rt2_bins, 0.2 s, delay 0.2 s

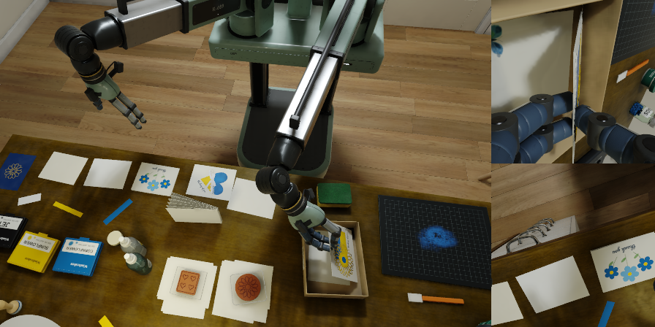R 530 -456 944, 0 0 -100, 26 97 0, 126, tips 0 -75 146, 12 74 147, -12 74 147. L 766 174 832, 28 66 -69, -7 74 67, 0, tips 0 8 145, 12 -5 146, -12 -5 146. Camera 1015 46 1642, -48 -14 -87, -19 98 -5

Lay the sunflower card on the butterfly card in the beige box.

0 128 128 128 128 128 128 0 128 128 128 128 128 128 128 128 128 129 125 123 103 137 117 255 128 128 128 128 128 128 128 128 128
